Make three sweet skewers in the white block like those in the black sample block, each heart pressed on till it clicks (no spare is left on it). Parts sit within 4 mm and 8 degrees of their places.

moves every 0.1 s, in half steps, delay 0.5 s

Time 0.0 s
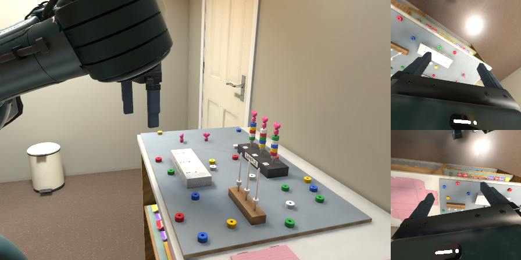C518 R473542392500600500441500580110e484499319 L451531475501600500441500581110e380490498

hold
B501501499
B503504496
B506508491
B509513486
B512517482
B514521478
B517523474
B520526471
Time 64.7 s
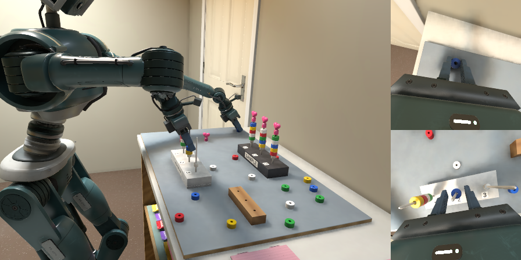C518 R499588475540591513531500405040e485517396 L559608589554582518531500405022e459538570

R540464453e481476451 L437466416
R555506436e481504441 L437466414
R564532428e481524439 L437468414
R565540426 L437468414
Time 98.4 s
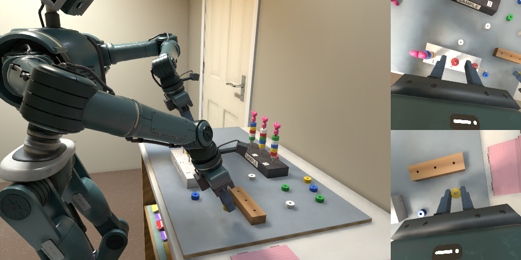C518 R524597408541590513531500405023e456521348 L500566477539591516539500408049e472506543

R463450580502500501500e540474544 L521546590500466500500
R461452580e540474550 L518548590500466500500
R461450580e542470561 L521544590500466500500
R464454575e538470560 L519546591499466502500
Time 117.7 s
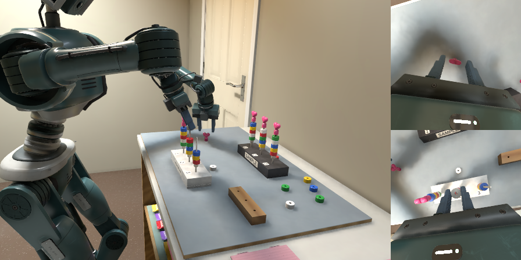C518 R499573475541590513531500405023e484509394 L516599553508593537598500478049e455525577

L500506500
hold
R500500500500500500517 L500500500500500500474
hold
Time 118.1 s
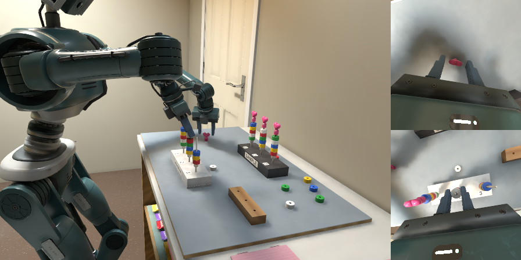C518 R499579475540590514531500405023e484513395 L516604553509593536597500476049e456528576

hold
hold
hold
hold
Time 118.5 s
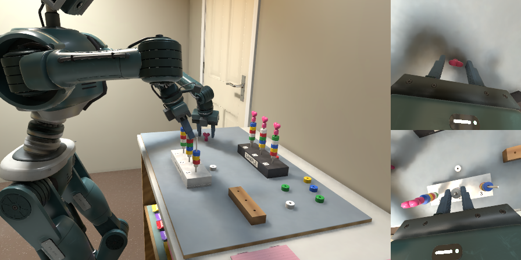C518 R499580475541590514531500405023e484513395 L516606553509593536597500476049e456528576

hold
hold
hold
hold
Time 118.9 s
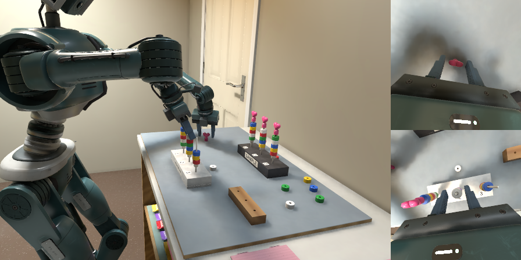C518 R499580475541590514531500405040e484513395 L516606553509593536597500476047e456528576

hold
L500500500500500500490
hold
hold
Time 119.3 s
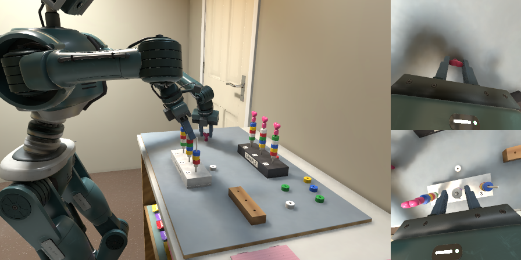C518 R499580475541590514531500405040e484513395 L516606553509593536597500476030e456528576

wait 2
R501480498 L498480499
R506460495 L498456493500502500500
R524456481 L493430475500510500500
R545468466e487480463 L489418454502520501500e499456502
R566498452e487496458 L486420435502528501500
R577528443 L481430421499530502500
R582540439 L479440415499532502500
R582540439 L478446412500534500500
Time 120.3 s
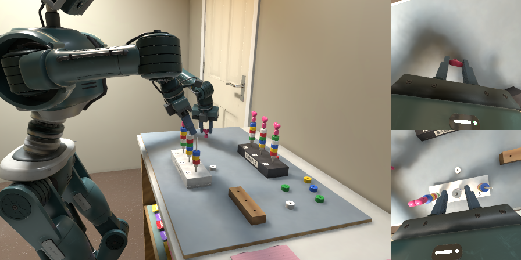C518 R501573474541590513531500405040e483510392 L515597551511593536596500473030e455524577

R580542439 L478452409500536500500
R580540439 L476458408499536502500
R581540438 L475462409499536502500e522472464
R581540438 L478460409500536500500
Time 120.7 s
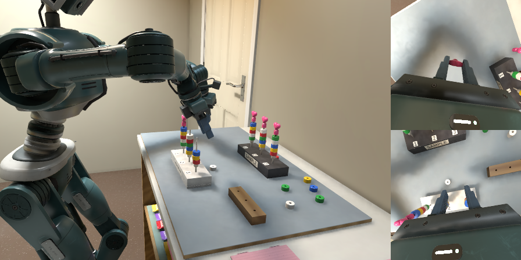C518 R518577462540590514531501405040e481512382 L512581534518593533588500452030e457516575

R580540439498500499500 L476460408500536500500
R580540439 L473460405499536502500
R581540441 L474462404499534502500
R580540442 L475468402500532500500
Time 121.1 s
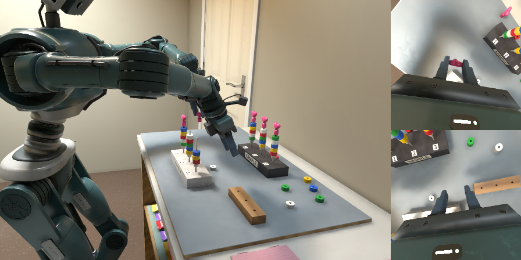C518 R536586449540591514531501405040e479518377 L506571514526593527571500429030e462510567

R579540444500500500500 L476484405498528499500
R575542446 L474500414498524499500
R553540462 L483520443500516500500
R527536480 L491532471499508502500e508508476
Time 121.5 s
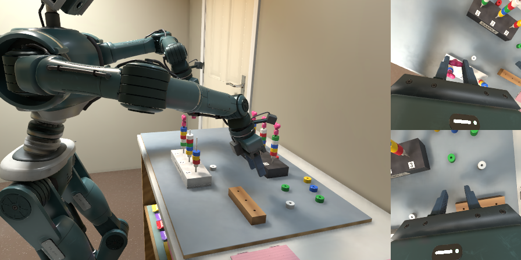C518 R554595436540591513531500405040e480525378 L501562493532593519549501413030e468505555

R512522494 L497522490e502502494
Le500502500
L500500500
hold
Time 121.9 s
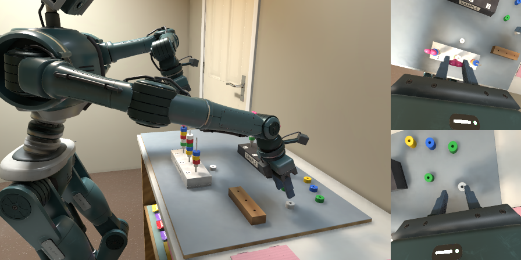C518 R570604424540591514531501405040e482534387 L496562475536592513533501406030e472505542

hold
hold
hold
R500498503 L500500503
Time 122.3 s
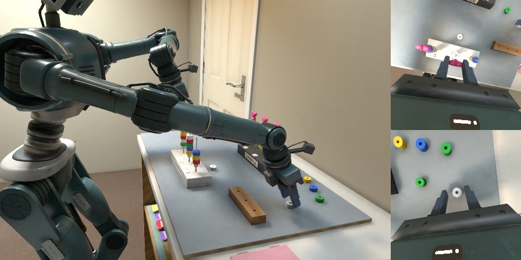C518 R571607423540591514531500405040e482536389 L496564473535593512532500405030e473506541

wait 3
L509502502
L518504503
L518506503
R500502500 L513508502
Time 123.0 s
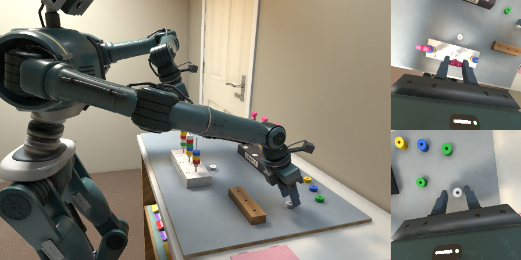C518 R571607424540591514531500405040e482536389 L496564474535593512532500405030e472506542

R500506497 L506510502
R501512496 L502510501
R502516497 L500512500
R501514498500500500480 L500514500
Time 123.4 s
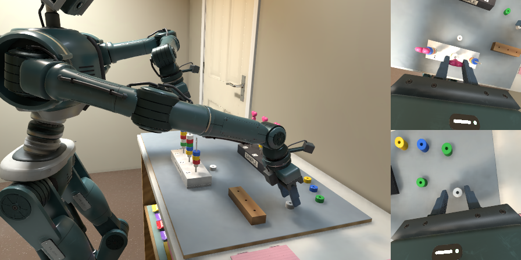C518 R571607424540591514531500405040e482536389 L498565474535593512532500405030e473506542

R500508500 L500512500
L498510499
hold
L500502500
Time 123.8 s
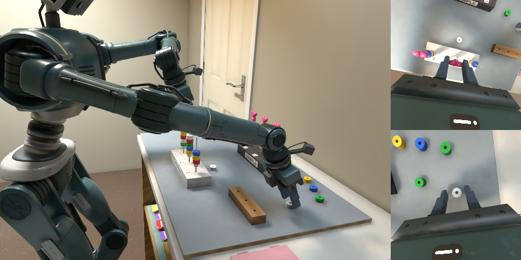C518 R571608423540591514531500405040e482537390 L500567475535593512532500405030e473508542

hold
R500500500500500500496
hold
hold
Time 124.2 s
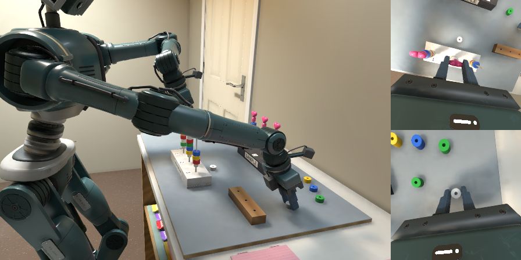C518 R572610423540591514531500405023e482538391 L499570474535593512532500405030e473509542

L500508500
L500516500
L498524499500502500500
L499530502
L498532503
L498536503
hold
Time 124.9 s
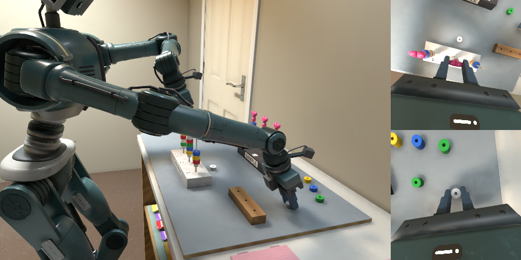C518 R572610423540591514531500405023e482538391 L500570475536593512532500405030e473509542

L499536504
hold
hold
L499522504500500503500
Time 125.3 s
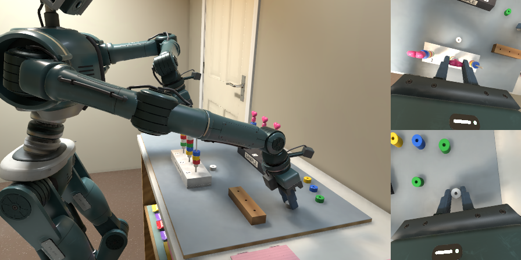C518 R571610423540591514531500405023e482538391 L500570474538592511531499405030e473509542

L501510506499500502500
L502506504499500502500
L502502501500500500519
hold
